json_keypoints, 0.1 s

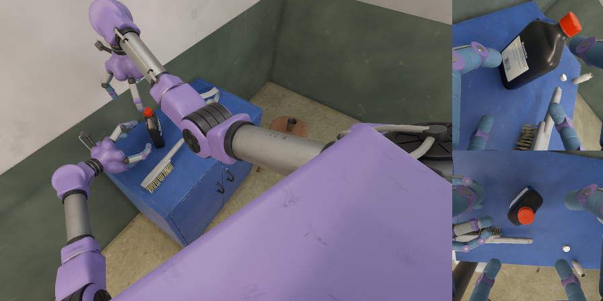R 783 -148 295, 14 0 -99, -32 -95 -5, 139, tips 0 -83 179, 73 0 179, 0 76 179, -73 0 179. L 728 -52 128, 46 -80 -38, 19 -33 93, 155, tips 0 81 179, 58 0 179, 0 -93 179, -58 0 179. Camera 79 -41 839, 47 -33 -82, -57 -82 0
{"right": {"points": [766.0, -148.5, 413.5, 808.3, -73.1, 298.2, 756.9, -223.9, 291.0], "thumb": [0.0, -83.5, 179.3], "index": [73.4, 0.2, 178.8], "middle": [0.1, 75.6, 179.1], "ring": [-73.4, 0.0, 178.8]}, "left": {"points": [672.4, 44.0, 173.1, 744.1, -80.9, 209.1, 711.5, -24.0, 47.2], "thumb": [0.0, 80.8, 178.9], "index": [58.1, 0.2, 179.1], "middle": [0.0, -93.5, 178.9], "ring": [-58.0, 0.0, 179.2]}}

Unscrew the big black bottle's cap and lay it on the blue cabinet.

{"right": {"points": [766.2, -148.7, 411.5, 805.5, -81.7, 295.9, 759.6, -215.2, 289.4], "thumb": [0.0, -74.5, 179.3], "index": [61.4, 0.2, 178.8], "middle": [0.1, 63.6, 179.1], "ring": [-61.4, 0.0, 178.8]}, "left": {"points": [672.3, 44.0, 173.1, 743.1, -79.3, 204.5, 712.4, -25.6, 51.7], "thumb": [0.0, 74.8, 178.9], "index": [53.1, 0.2, 179.1], "middle": [0.0, -88.5, 178.9], "ring": [-52.0, 0.0, 179.2]}}
